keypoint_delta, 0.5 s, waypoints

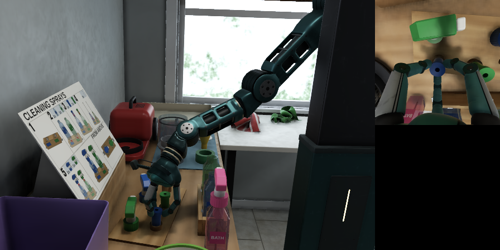R -72 534 860, -18 98 -7, 58 17 80, 29, tips 0 -22 152, 19 11 152, -21 12 152. Base. Camera 602, 1 30 95, 100 -3 0

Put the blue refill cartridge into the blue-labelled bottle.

R503471500509503511492498488t500510496i487493494m513493494 B500500500
